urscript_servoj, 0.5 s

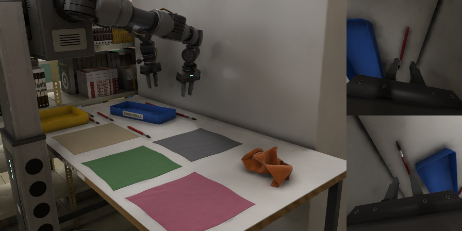R joints 74 1 -89 37 -67 1 38, 650 -47 127, 5 26 -96, -100 8 -3, 29. L joints 84 18 -116 59 -60 6 44, 647 246 127, 8 0 -100, 100 -1 8, 31. Torso joints 873. Base. Camera -386 -1321 514, 57 77 -29, 79 -61 -4
servoj([1.2999, 0.0094, -1.5558, 0.6440, -1.1643, 0.0137, 0.6710]) # right
rq_move(187) # right
servoj([1.4729, 0.3168, -2.0182, 1.0278, -1.0460, 0.1009, 0.7671]) # left
rq_move(183) # left
set_torso([0.873])
set_base([0.000, 0.000, 0.0000])

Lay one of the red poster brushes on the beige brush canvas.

servoj([1.3081, 0.0165, -1.5638, 0.6657, -1.1650, 0.0175, 0.6885]) # right
servoj([1.4830, 0.3209, -2.0198, 1.0411, -1.0493, 0.1014, 0.7745]) # left
set_torso([0.823])
